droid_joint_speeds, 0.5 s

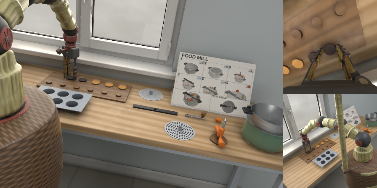R joints -34 67 18 44 0 51 32, 679 444 31, 0 -1 -100, -5 100 -1, 48. Torso joints 365. Base. Camera -222 -603 668, 76 46 -47, 57 -81 13

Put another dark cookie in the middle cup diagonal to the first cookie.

[0.01, -0.29, 0.11, 0.25, 0.00, -0.07, -0.16, 0.65, 0.000, 0.000, 0.000, 0.000]
